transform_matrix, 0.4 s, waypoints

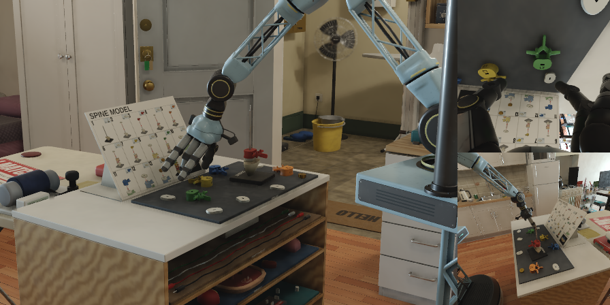R 729 324 106, 31 14 -94, -36 93 2, 96, tips 0 -66 176, 30 125 157, 0 53 178, -30 125 157. Base. Camera -864 1511 638, 75 -62 -24, -64 -77 0
matrix: -0.880 -0.361 0.309 0.729 -0.333 0.932 0.141 0.324 -0.339 0.021 -0.940 0.106; gripper: 0.096; thumb: 0.000 -0.066 0.176; index: 0.030 0.125 0.157; middle: 0.000 0.053 0.178; ring: -0.030 0.125 0.157
base: 0.000 0.000 0.000

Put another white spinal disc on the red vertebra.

matrix: -0.871 -0.368 0.327 0.745 -0.325 0.929 0.179 0.388 -0.370 0.050 -0.928 0.075; gripper: 0.066; thumb: 0.000 -0.052 0.176; middle: 0.000 0.035 0.162
